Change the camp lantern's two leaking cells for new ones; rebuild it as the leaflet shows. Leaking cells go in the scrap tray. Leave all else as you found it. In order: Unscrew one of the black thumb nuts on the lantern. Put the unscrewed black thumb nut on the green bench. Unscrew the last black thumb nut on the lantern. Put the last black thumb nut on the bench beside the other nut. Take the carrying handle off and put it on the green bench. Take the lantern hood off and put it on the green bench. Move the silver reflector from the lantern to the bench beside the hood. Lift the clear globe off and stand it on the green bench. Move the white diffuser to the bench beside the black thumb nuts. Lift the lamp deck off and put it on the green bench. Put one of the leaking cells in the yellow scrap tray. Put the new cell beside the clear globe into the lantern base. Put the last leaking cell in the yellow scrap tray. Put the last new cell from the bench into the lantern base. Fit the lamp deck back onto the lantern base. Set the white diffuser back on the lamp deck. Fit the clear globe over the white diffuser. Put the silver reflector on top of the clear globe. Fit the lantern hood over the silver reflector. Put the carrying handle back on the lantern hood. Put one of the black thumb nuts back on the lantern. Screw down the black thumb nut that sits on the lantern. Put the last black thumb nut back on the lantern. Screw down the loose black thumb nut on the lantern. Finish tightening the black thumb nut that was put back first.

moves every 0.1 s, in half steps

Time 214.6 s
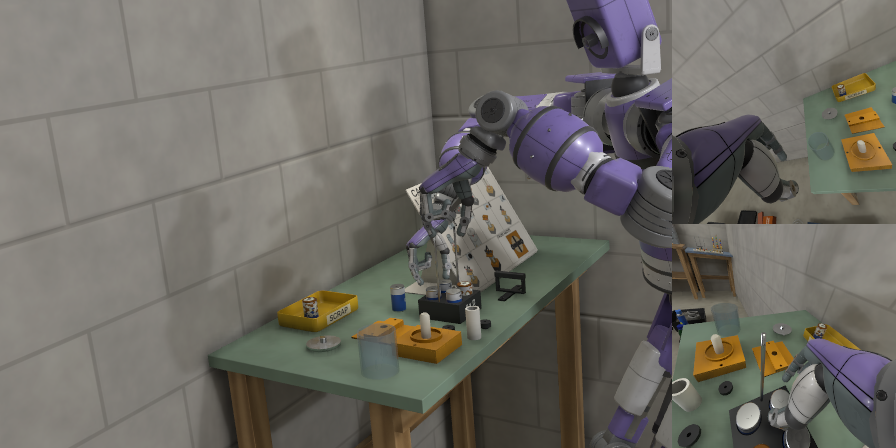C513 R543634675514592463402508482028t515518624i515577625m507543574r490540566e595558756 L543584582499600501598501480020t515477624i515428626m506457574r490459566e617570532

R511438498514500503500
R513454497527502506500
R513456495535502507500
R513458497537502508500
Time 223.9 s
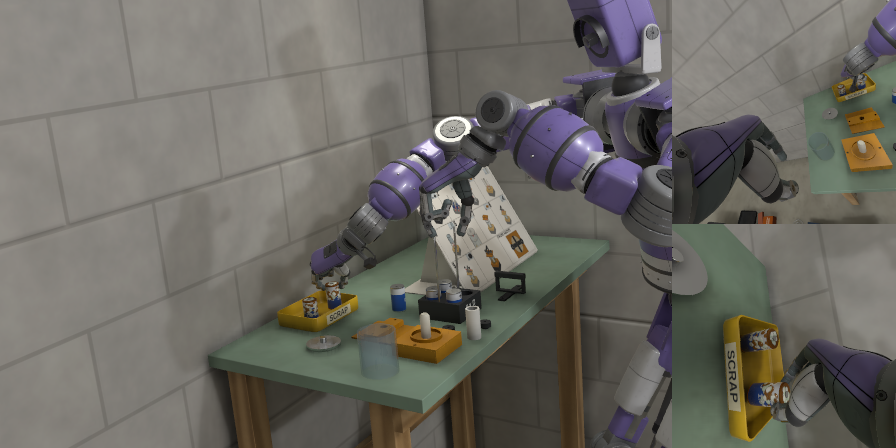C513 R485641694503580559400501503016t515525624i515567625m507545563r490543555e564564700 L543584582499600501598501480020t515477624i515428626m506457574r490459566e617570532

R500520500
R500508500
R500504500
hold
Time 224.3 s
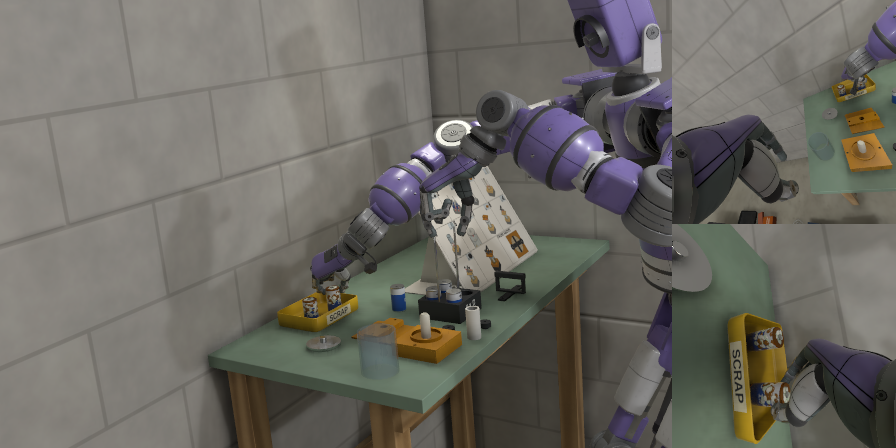C513 R485643694502580559400501503016t514525624i515567625m507545563r490543555e564566699 L543584582499600501598501480020t515477624i515428626m506457574r490459566e617570532

hold
Rt502514497i502486497
Rt501505499i501495499
Rt500499500i500501500
Rt500499500i500501500
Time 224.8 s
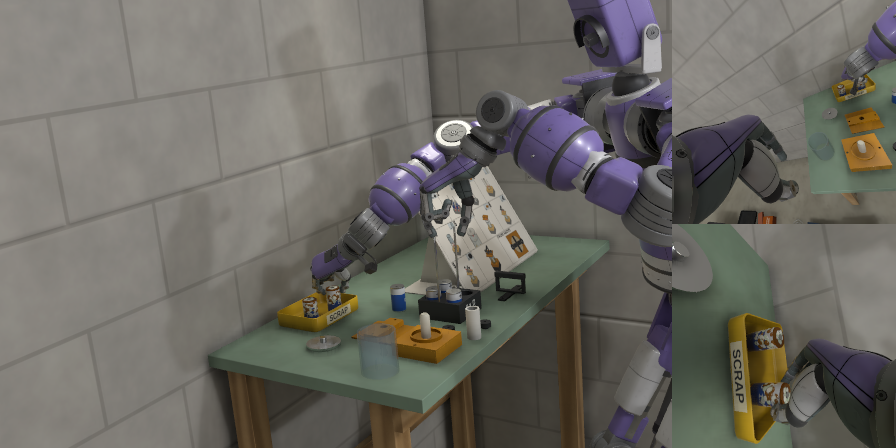C513 R485643694502580559400501503019t514523624i515569625m507545563r490543555e564566699 L543584582499600501598501480020t515477624i515428626m506457574r490459566e617570532

Rt500499500i500502500
Rt500498500i500502500
Rt500495500i500506500m500500502r500499502
Rt501495500m500499506r500499505
Rt501497500m500498507r500499505
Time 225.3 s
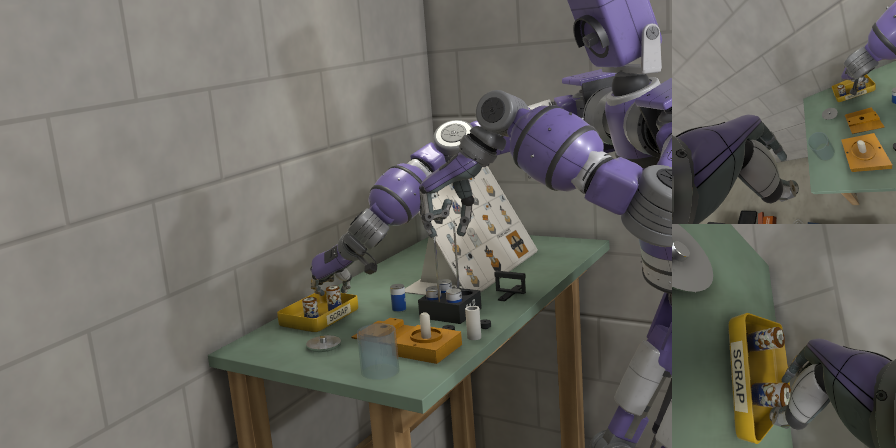C513 R485643694502581559400501503026t514519624i515574626m507544565r490542558e564566699 L543584582499600501598501480020t515477624i515428626m506457574r490459566e617570532

Rm500499507r500499506
Rm500500505r500499505
Rr500499504
R500496500m500500502
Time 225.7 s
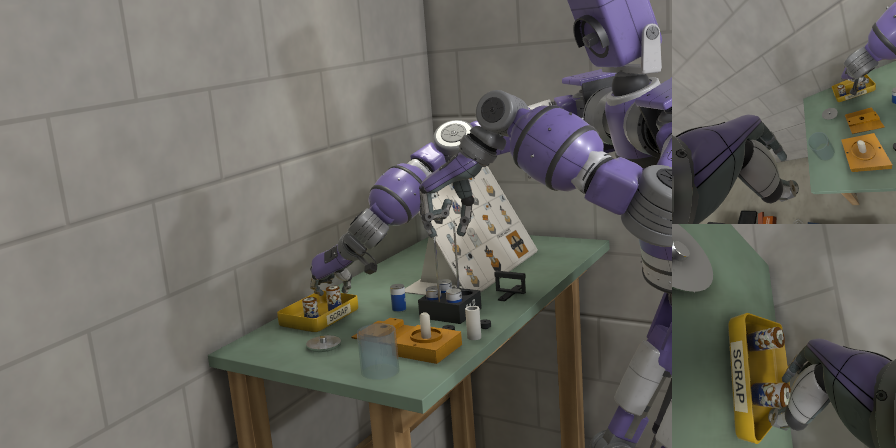C513 R485643694502581559400501503027t514518624i515575626m507543573r490540565e564566699 L543584582499600501598501480020t515477624i515428626m506457574r490459566e617570532

R500482500r500500501
R500462500500504500500t500499501i500501500r500500501
R502444500500516500500
R508438500498526500500i500501500
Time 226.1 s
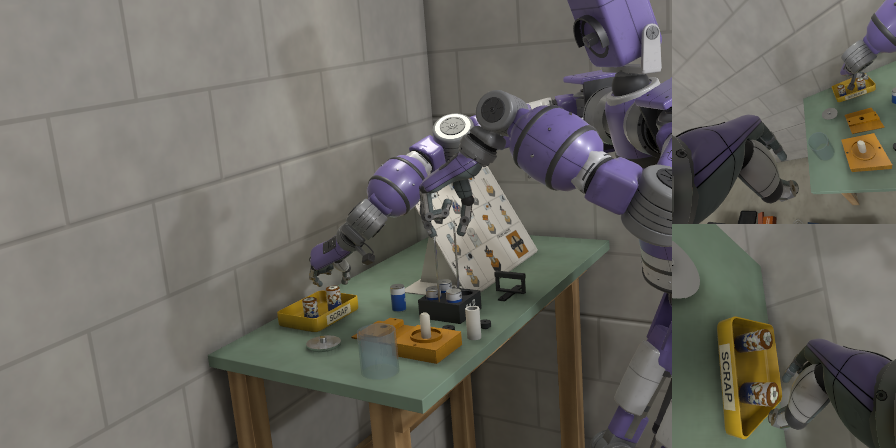C513 R485636694505581559400501508028t514517625i515576626m507543574r490540566e564562700 L543584582499600501598501480020t515477624i515428626m506457574r490459566e617570532

R523442497498534500500t501500500
R540454496500536500500
R553474493500534500500
R559492494500534500500
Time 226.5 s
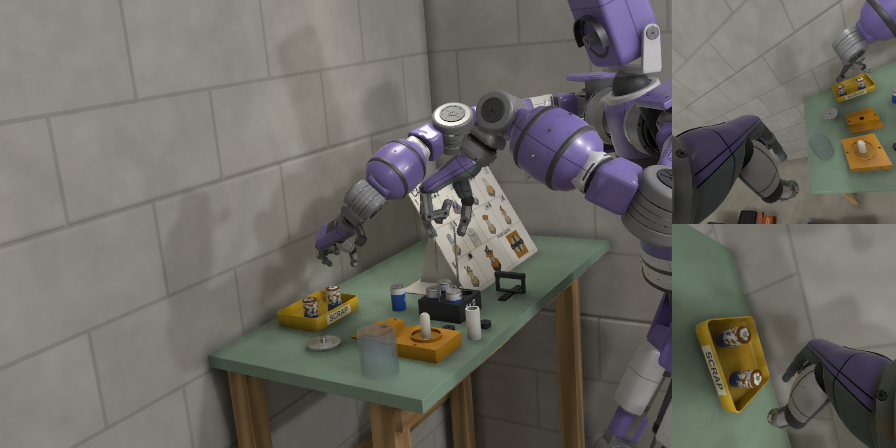C513 R493626692519581555406500533028t515517625i515576626m507543574r490540566e563556700 L543584582499600501598501480020t515477624i515428626m506457574r490459566e617570532

R565510493500536500500
R563518493500538500500
R563524493500538498500
R560526494500536498500
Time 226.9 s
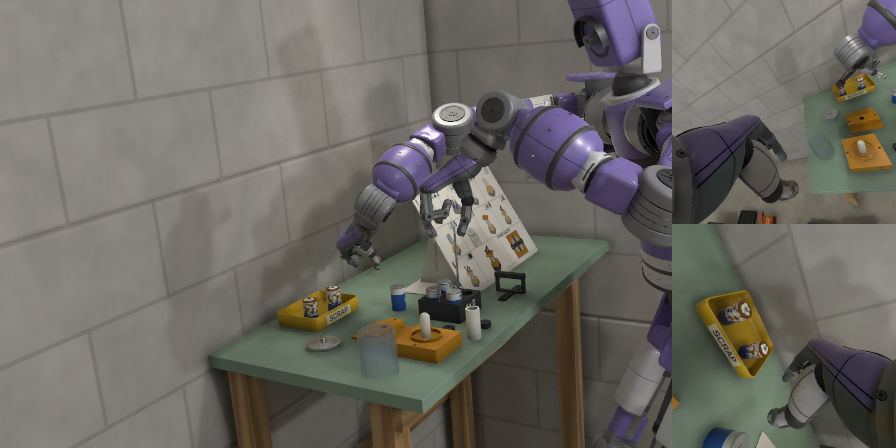C513 R507629691533582547418500557028t515517625i515576626m507543574r490540566e563557700 L543584582499600501598501480020t515477624i515428626m506457574r490459566e617570532

R562530495500534500500
R560530496500534500500
R544530497500530500500
R527526498500522500500
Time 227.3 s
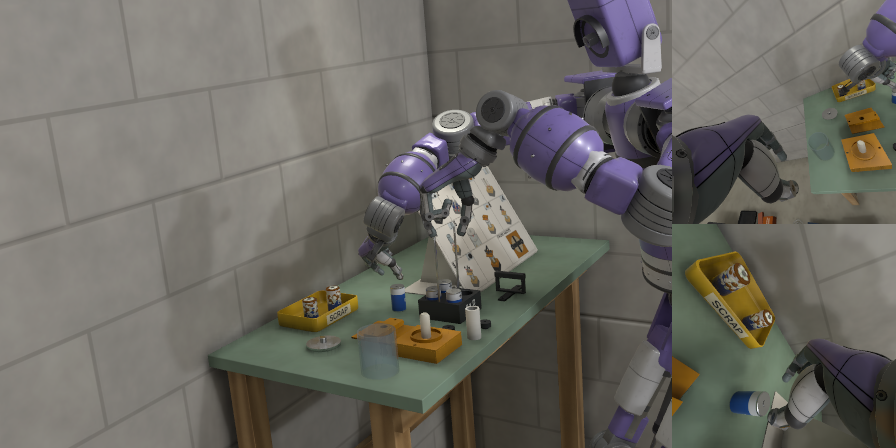C513 R519634690542582539433500574028t515517625i515576626m507543574r490540566e564561700 L543584582499600501598501480020t515477624i515428626m506457574r490459566e617570532

R515516497500512498500
hold
hold
hold
R504506499t500501500i500499500
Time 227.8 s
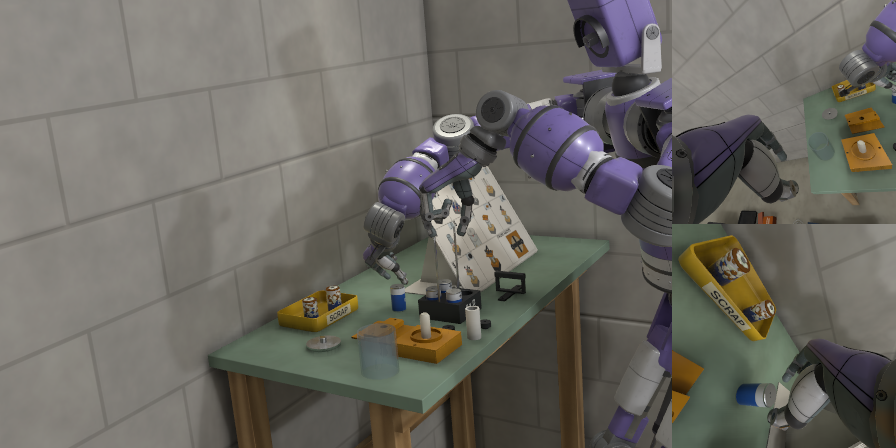C513 R522637689545582535439500579028t515517625i515576626m507543574r490540566e564563699 L543584582499600501598501480020t515477624i515428626m506457574r490459566e617570532

R509514498
R507528497
R502536498
R500526500
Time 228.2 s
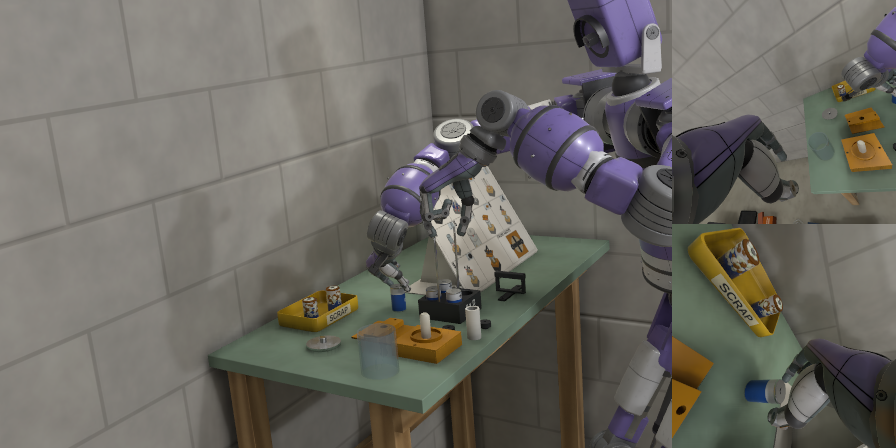C513 R523642689546582535439500579027t515518625i515576626m507543574r490540566e564566698 L543584582499600501598501480020t515477624i515428626m506457574r490459566e617570532

hold
hold
Rt500504500i500497500
Rt500506500i500494500
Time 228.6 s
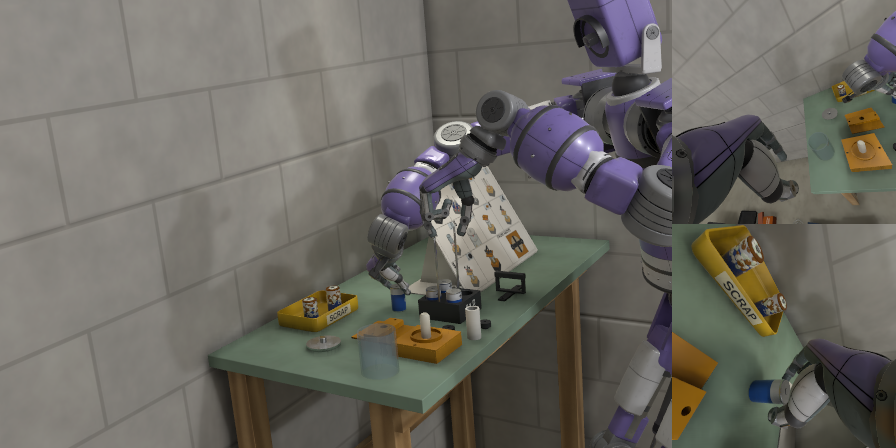C513 R523644689545582535439500579024t515520625i515574626m507543574r490540566e564567697 L543584582499600501598501480020t515477624i515428626m506457574r490459566e617570532

hold
Rt500506500i500494500
Rt500505500i500499500
Rt500505500i500501500
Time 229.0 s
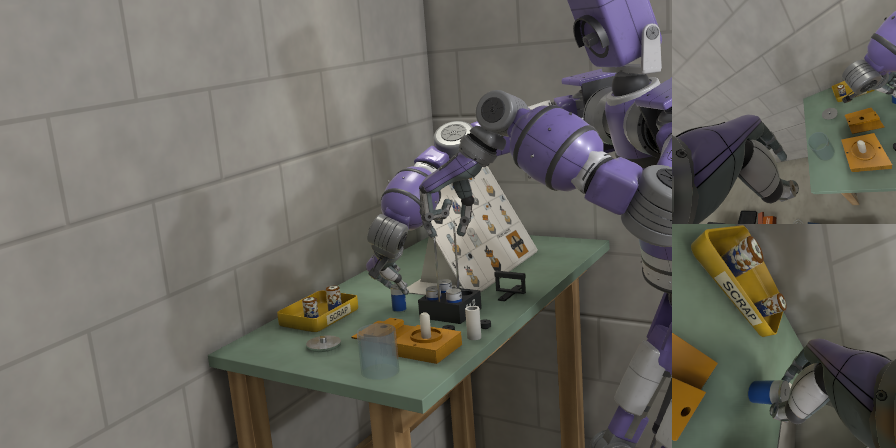C513 R523643689545582535439500579017t515526625i515571626m507543574r490540566e564567698 L543584582499600501598501480020t515477624i515428626m506457574r490459566e617570532

Rt500504499i501493499
Rt500507497i501487497m500500497r500500497
Rt500507498
Rt500510498m500500497r500500497
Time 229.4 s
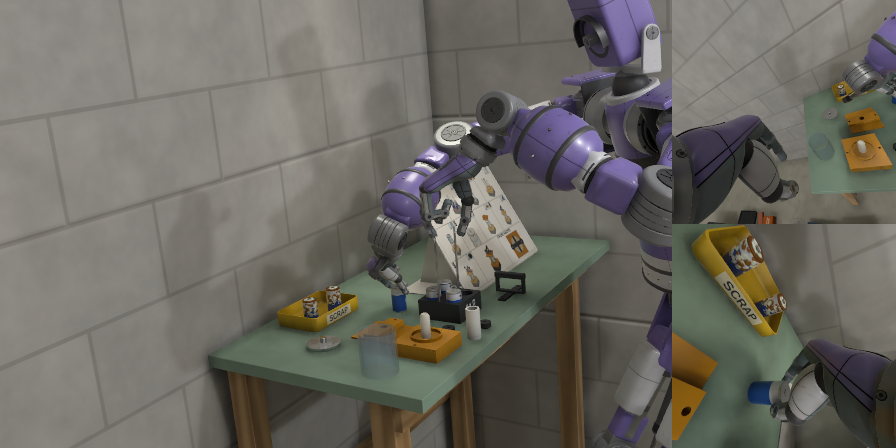C513 R523644689545582535439500579016t515525624i515568625m507543571r490540563e564567698 L543584582499600501598501480020t515477624i515428626m506457574r490459566e617570532

Rt501511498m500500497r500500497
Rm500500497r500500497
Rt501511497i502490498m500500497r500500497
R500498500t501513497i502488498m500500497r500501497
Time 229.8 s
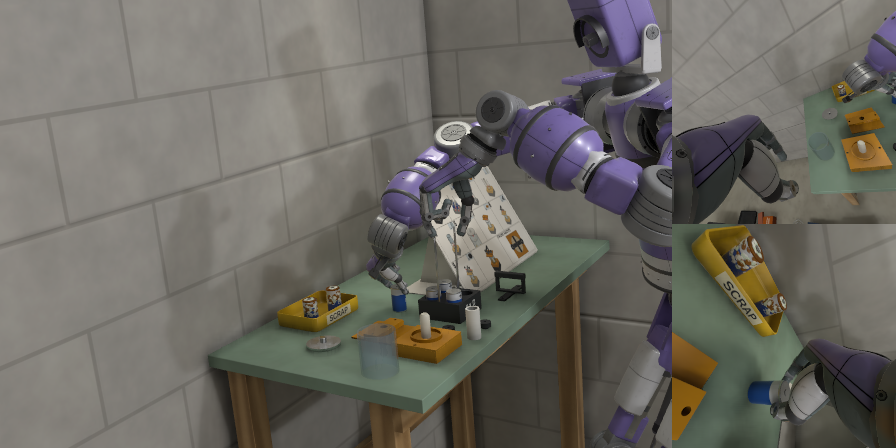C513 R523644689545582535439500579015t515526624i515568625m507543568r490540560e564567698 L543584582499600501598501480020t515477624i515428626m506457574r490459566e617570532

R502486498t501514497i502486497m500500497
R507468497500498500500i502485496m500500497r500501498
R518444494500486500500t501515496r500501498
R531424490500474500500t501516496i502484496m500501498
